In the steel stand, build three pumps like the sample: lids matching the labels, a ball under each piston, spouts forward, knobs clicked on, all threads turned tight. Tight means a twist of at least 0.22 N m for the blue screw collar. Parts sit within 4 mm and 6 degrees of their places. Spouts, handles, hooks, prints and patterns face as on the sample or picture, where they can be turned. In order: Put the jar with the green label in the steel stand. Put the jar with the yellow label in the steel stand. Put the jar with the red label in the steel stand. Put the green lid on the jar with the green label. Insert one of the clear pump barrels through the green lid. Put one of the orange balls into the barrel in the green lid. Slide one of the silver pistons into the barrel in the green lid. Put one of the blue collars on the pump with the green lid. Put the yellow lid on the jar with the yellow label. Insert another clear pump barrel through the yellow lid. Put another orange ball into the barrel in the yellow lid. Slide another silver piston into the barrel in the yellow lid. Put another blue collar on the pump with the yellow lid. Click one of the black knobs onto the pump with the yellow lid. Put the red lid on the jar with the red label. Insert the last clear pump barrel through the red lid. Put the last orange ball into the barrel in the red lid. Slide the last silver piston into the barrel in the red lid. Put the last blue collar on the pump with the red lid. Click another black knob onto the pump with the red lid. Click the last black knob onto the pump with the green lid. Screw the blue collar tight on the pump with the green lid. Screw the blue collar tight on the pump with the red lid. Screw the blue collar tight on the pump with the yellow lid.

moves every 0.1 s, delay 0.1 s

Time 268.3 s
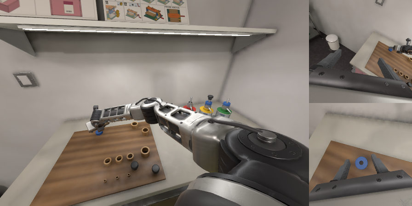C529 R410623376456577547573500568063e501559332 L383557252450554568581500559110e403534143 E452529

R500514500
R500508499
hold
hold
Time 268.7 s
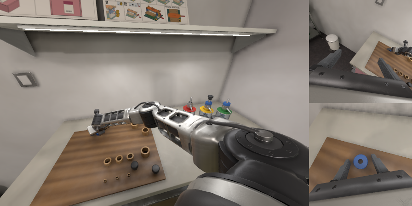C529 R410628376456576547573500568063e499562330 L383557252450554568581500559110e403534143 E452529

R500500500500500500460
R500500500500499500460
R500500500500500500460
R500500500500500500490
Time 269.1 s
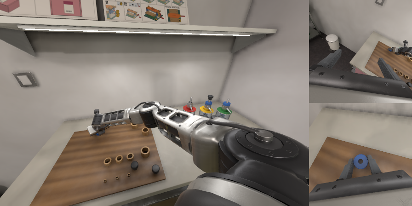C529 R410628376456576547573500569042e499562331 L383557252450554568581500559110e403534143 E452529

R500500500500500500490
R500500500500500500490
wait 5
R501492500
R505484501
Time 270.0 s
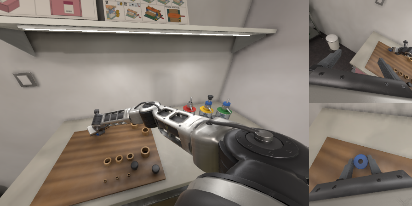C529 R410628376456576547573500568042e499562331 L383557252450554568581500559110e403534143 E452529

R519479505500501500500
R534480509500502500500e538482521
R545479512500502500500e547481522
R550480512499502500500e550483519
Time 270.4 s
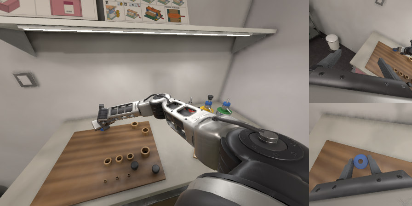C529 R420619379456576548574500567042e509557337 L383557252450554568581500559110e403534143 E452529

R551481512500503500500
R551481512500503500500
R551481513500502500500
R552482513499502500500
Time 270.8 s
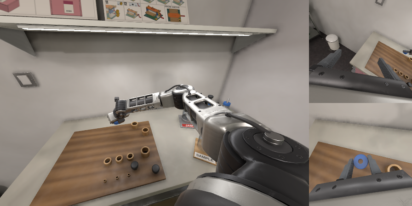C529 R442610384458576550577500564042e531550343 L383557252451554568581500559110e403534143 E452529

R552483512500503500500
R551482512500503500500
R551482513500502499500
R551482513500502499500
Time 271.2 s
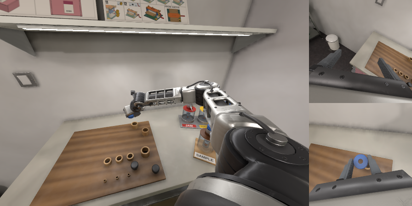C529 R465602389460576551579500561042e552546342 L383557252451554568581500559110e403534143 E452529

R551482513500503500500
R551482512
R551482512500502500500
R551483513500503500500
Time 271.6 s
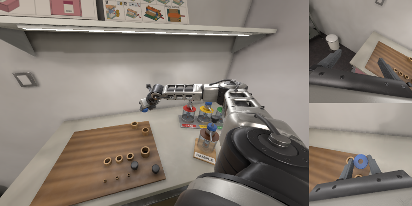C529 R487594394462576552581500559042e571543336 L383557252451554568581500559110e403534143 E452529

R551483513500503500500
R551482512500503500500
R551482512
R551482513500502499500
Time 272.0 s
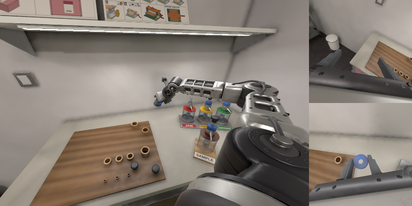C529 R510587400464576554583500555042e585542326 L383557252450554568581500559110e403534143 E452529

R551482513500503500500e518503482 Le500499500
R552483513500503500500e515505483
R552484513500503500500
R552485512
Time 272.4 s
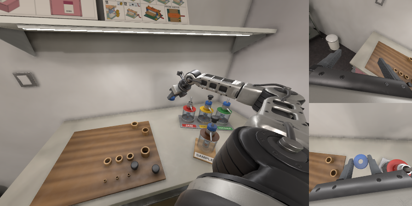C529 R532579405466576555585500552042e593543318 L383557252450554568581500559110e403534143 E452529

R552486512500502499500
R552488513500503499500
R549492513500503500500
R543498511500502500500e501504498
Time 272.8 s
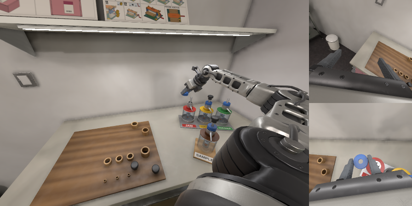C529 R555573411468576556587500549042e597544313 L383557252450554568581500559110e403534143 E452529

R528506507
R514511503500501500500
R505509501
hold
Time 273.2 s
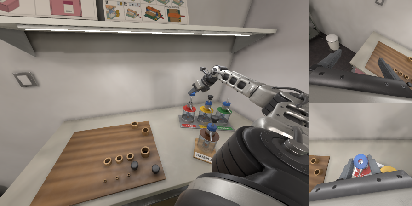C529 R566576413469576556588501548042e598545312 L383557252450554568581500559110e403534143 E452529

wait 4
R499500500
hold
hold
hold
R499504499
R500509499501500499500
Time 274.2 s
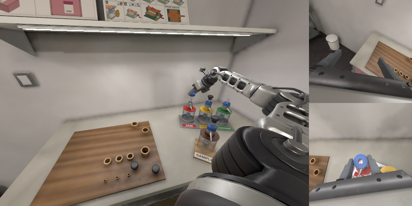C529 R566576413469576557588501548042e598545312 L383557252450554568581500559110e403534143 E452529

R501510500
R501508500
hold
R500502500
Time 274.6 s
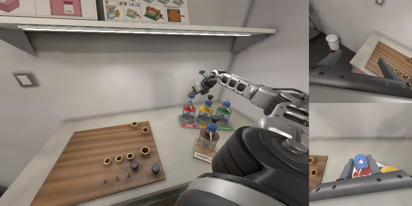C529 R565580413469576557588499548042e598545311 L383557252450554568581500559110e403534143 E452529

hold
hold
R500509500
R500518500
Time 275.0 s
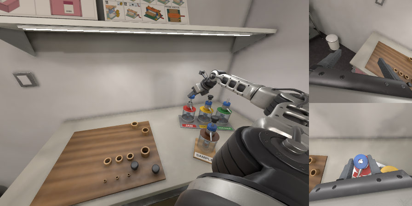C529 R565581413469576557588499548042e598545311 L383557252450554568581500559110e403534143 E452529

R500521500
R500519500
R500515500
R500511500
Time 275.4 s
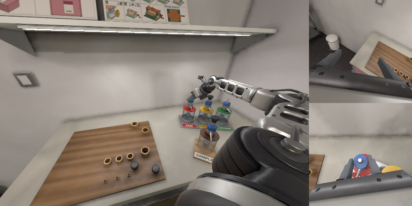C529 R565589413470576557588499548042e599545311 L383557252450554568581500559110e403534143 E452529

R500506500
hold
hold
R500501500499500500517
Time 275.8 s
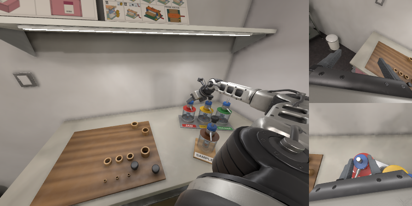C528 R565591413469576557588500548042e599545311 L383557252450554568581500559110e403534143 E452529

hold
hold
hold
hold
hold
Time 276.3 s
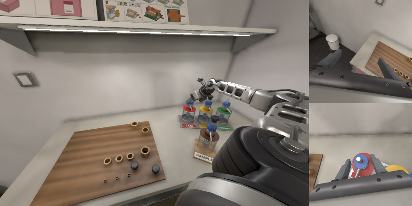C529 R565592413469576557588500548059e598545312 L383557252450554568581500559110e403534143 E452529

R500487500
R500475500e500503499
R500468499
R497468497500501500496
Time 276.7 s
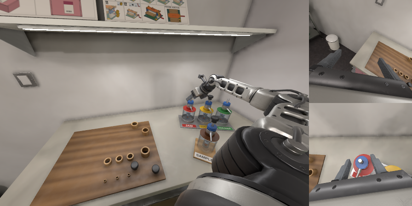C529 R565585413469576557588500548059e599546311 L383557252450554568581500559110e403534143 E452529

R487479486498501499500
R476492475496502498500
R468502467495502498500
R464509462494502499500e506500490
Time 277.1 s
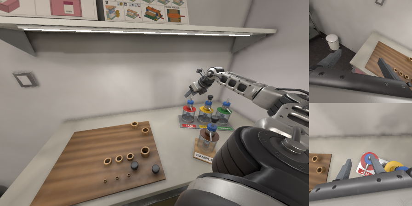C529 R558577405472579555589500546055e600545310 L383557252450554568581500559110e403534143 E452529

R463513460494503499500e504501493
R463515460494503498500e502499497
R462516460494502498500e499498501
R462516460494503499500
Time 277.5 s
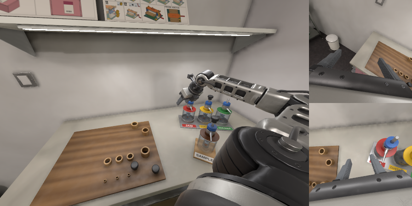C529 R542583388477584549591501542055e602544306 L383557252450554568581500559110e403533143 E452529

R463517461494503499500
R464519460493503498500
R463518461493503498500
R463517461494503498500
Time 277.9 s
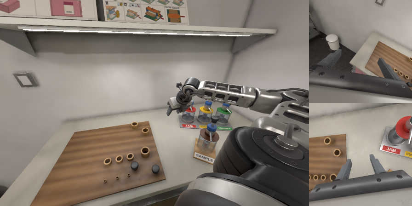C529 R528590373480588543592502538055e599543310 L383557252450554568581500559110e403534143 E452529

R463517461494503498500
R463518460494503498500
R464518460494503498500
R464518461494503498500
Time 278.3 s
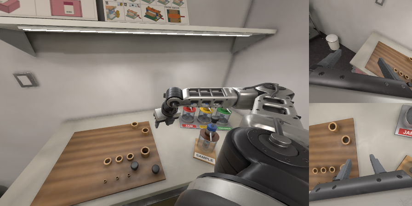C529 R510598353486592535594502533055e590542321 L383557252450554568581500559110e403534143 E452529

R464518461494503498500
R464519461494503498500
R464520461494504498500e446505528
R465522462495504498500
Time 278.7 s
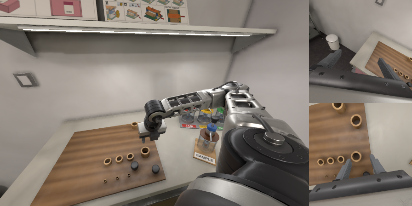C529 R494607336490596528596502529055e572545335 L383557252450554568581500559110e403534143 E452529

R467523465495503497500
R471524468495503498500
R480522478496502499500
R489518487497501499500
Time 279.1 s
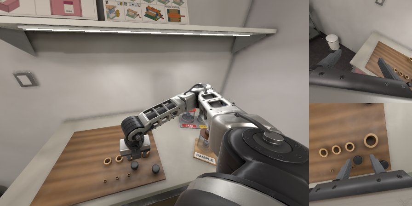C529 R481616322495598521597500524055e548549343 L383557252450554568581500559110e403533143 E452529

R495510495
R498503499
hold
hold
R500508500
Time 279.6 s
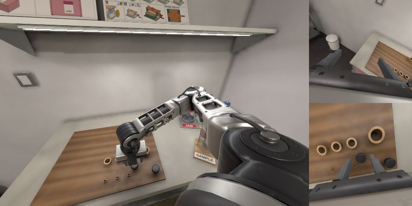C529 R478620320496598520597500523055e543551343 L383557252450554568581500559110e403534143 E452529

R500515500
R500517501
R500514501
R500508500
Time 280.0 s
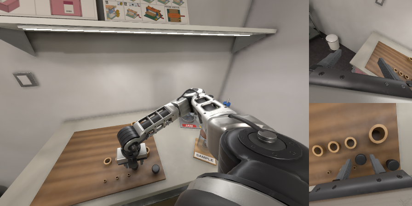C529 R478624320496598519597500523055e542554343 L383557252450554568581500559110e403534143 E452529

hold
hold
R500500500500500500460
R500500500500500500460
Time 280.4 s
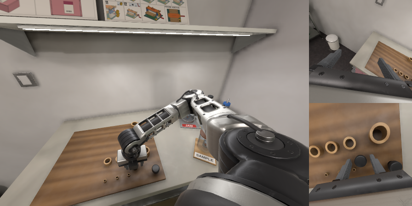C529 R478627320496598520597500523055e542555343 L383557252450554568581500559110e403534143 E452529

R500500500500500500460
R500500500500500500490
R500500500500500500490
R500500500500500500490
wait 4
R501489501
R503476503
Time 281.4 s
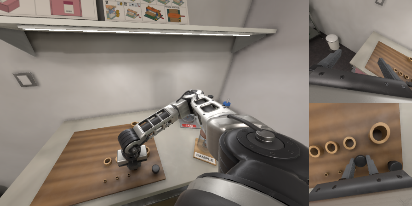C529 R478627320496598520597500523033e542555343 L383557252450554568581500559110e403534143 E452529

R511467512e519480500
R520464521
R527467528
R531471532
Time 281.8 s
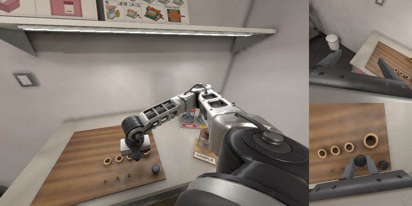C529 R483614325495598520597500523033e551548342 L383557252450554568581500559110e403534143 E452529

R532475534
R533477534
R533479535
R533480536
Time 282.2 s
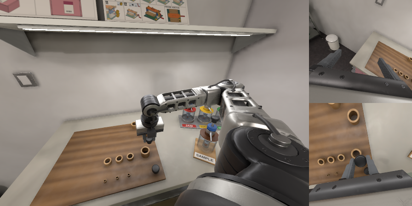C529 R495604337495598519597500523033e571543336 L383557252451554568581500559110e403534143 E452529

R534481536
R535482536
R535482536
R534482537
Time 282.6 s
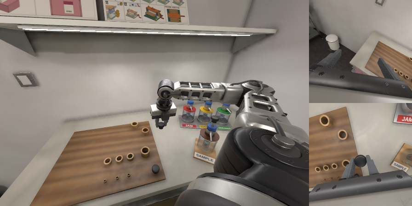C529 R512594355495598519597500523033e584542327 L383557252450554568581500559110e403534143 E452529

R534482537
R534482536
R534482536
R535483537
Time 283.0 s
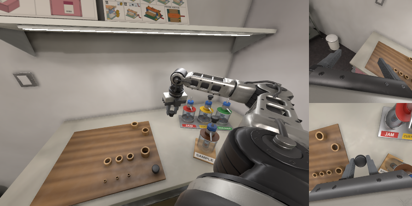C529 R527586371495598519597500523033e590542322 L383557252450554568581500559110e403534143 E452529

R534483537e499502502
R534483536e496502505
R534484537
R535484537
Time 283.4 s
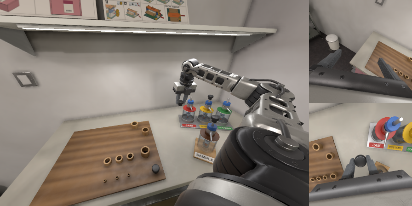C529 R542578387495598519597500523033e590541322 L383556252451554568581500559110e403533143 E452529

R535486537
R535488538
R532493535
R527498530e480493514
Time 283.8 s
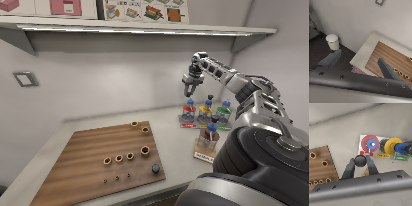C529 R558572403495598519597501523033e583540328 L383556252450554568581500559110e403533143 E452529

R518506520e487495508
R509511510e495499502
R503509504e499502500
Re500500498
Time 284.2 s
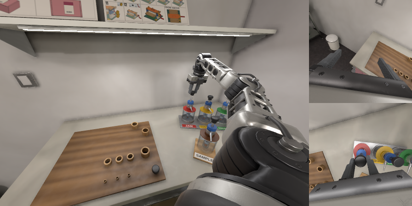C529 R566575411496598519597500523033e578540332 L383557252451554568581500559110e403534143 E452529

hold
hold
R500504500
R499507500
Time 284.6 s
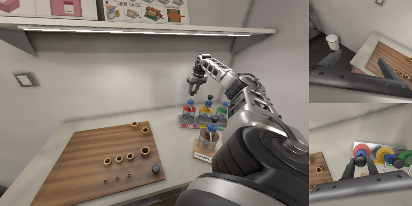C529 R566575412496598520597500523033e578539332 L383557252450554568581500559110e403534143 E452529

R499508500
R500508500
R500509500
R500510500
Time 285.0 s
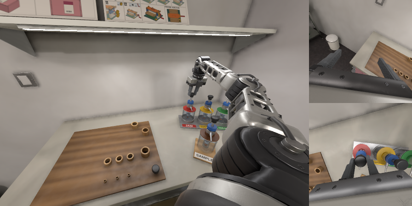C529 R566579412496598519597500523033e578540331 L383557252450554568581500559110e403534143 E452529

R500512500
R500514500
R501519501
R502524502
